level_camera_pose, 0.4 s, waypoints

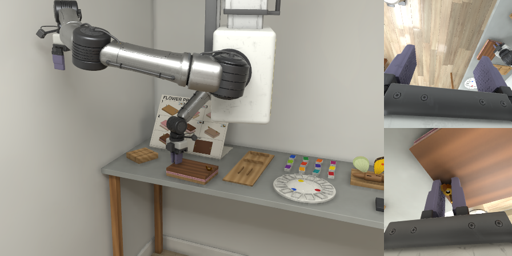R -62 717 1746, 0 100 0, 72 0 -70, 14. L -421 213 1388, -3 100 7, 40 -5 92, 94. Base. Camera 774, 0 30 95, 100 -1 0
R484679687500600500572500430014 L395553597497600507540495592094 B500500500

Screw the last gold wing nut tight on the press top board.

R484679686500600500483500401017
